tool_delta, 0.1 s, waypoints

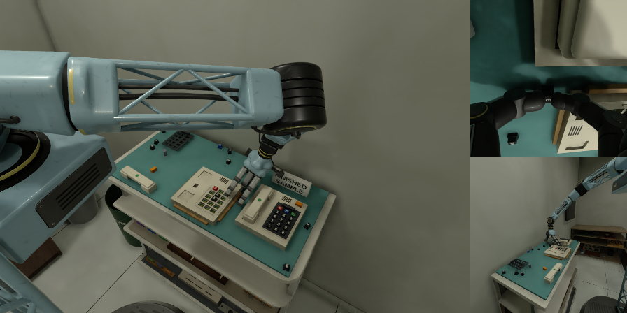R 79 866 788, -29 96 5, -51 -11 -85, 6, tips 0 -16 158, 30 117 163, 0 13 160, -30 117 163. Base. Camera 896, 2 68 74, 100 -3 0

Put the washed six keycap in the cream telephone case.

R499500497500499499497t500500499i500498501m500498499r500498501 B500500500
